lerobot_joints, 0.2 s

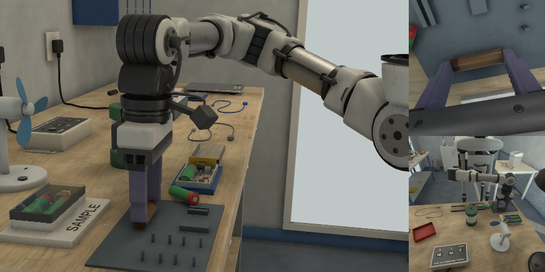R joints 48 107 -79 121 -71 90 77, 624 108 31, 1 0 -100, 3 100 0, 63. Torso joints 531. Camera 468 712 291, 12 -96 -25, -99 -13 3
{"j1.pos": 47.7, "j2.pos": 106.6, "j3.pos": -79.2, "j4.pos": 120.9, "j5.pos": -70.7, "j6.pos": 90.3, "j7.pos": 76.5, "grip.pos": 58, "t1.pos": 530.7}

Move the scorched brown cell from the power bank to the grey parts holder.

{"j1.pos": 47.8, "j2.pos": 106.5, "j3.pos": -79.2, "j4.pos": 121.0, "j5.pos": -70.7, "j6.pos": 90.3, "j7.pos": 76.5, "grip.pos": 68, "t1.pos": 530.6}
